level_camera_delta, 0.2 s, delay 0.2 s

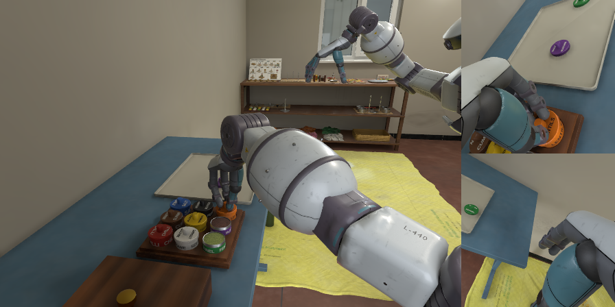R 397 148 1272, 0 100 0, -91 0 40, 119, tips 21 -14 152, 30 130 154, 6 130 155. L -18 397 696, 0 100 0, 55 0 -84, 8, tips 21 -45 153, 35 -73 155, 9 -73 155. Base. Camera 1265, -1 35 94, 100 2 0

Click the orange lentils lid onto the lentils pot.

R500500500 L500499500500500500508t500505500i499497500m500495500 B500500500
